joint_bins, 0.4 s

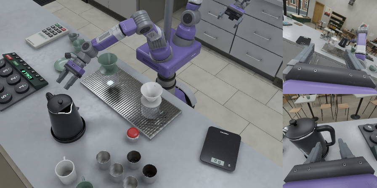R joints 42 21 -75 96 110 29 80, -41 -811 183, 0 -87 -50, -100 -4 7, 53. L joints 8 -5 -2 125 69 78 70, 342 69 324, 15 -99 -7, -97 -16 20, 94. Torso joints 207. Camera 924 -1215 1163, -47 48 -74, 71 70 0

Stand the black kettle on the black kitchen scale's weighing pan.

140 136 134 120 128 132 135 144 128 128 128 128 128 128 128 255 128
